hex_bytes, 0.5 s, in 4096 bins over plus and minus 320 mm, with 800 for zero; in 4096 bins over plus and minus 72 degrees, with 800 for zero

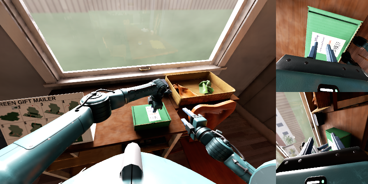R 258 460 313, -15 35 92, 6 94 -35, 60. L 102 514 403, -1 99 12, 17 12 -98, 28. Base. Camera 613, 0 67 74, 100 0 0

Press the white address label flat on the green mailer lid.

8008008008008008007487FC87987677B8077FABED800800800
